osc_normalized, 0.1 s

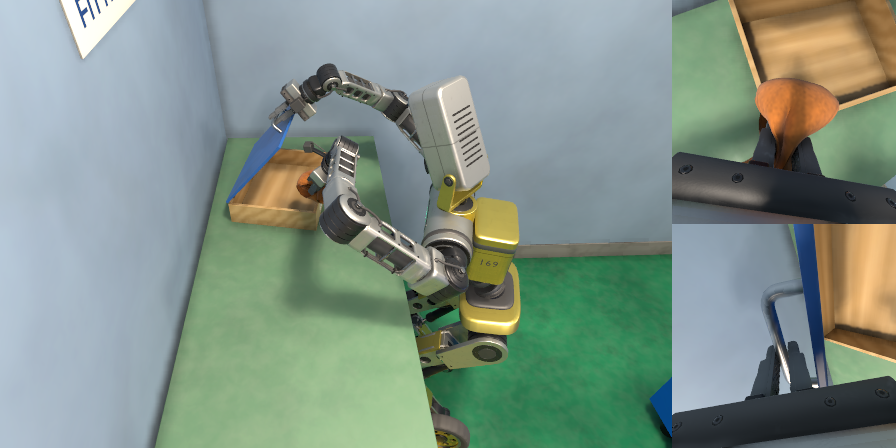R 606 -185 1102, 76 22 -62, -62 -6 -78, 12. L 446 -56 961, 46 -21 -86, -41 -91 0, 17. Base. Camera 139 960 1794, 17 -72 -68, -97 -24 1

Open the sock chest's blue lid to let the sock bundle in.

[0.000, 0.000, 0.000, 0.000, 0.000, 0.000, 0.84, 0.086, -0.085, -0.014, -0.006, -0.023, 0.005, 0.74, 0.000, 0.000, 0.000]
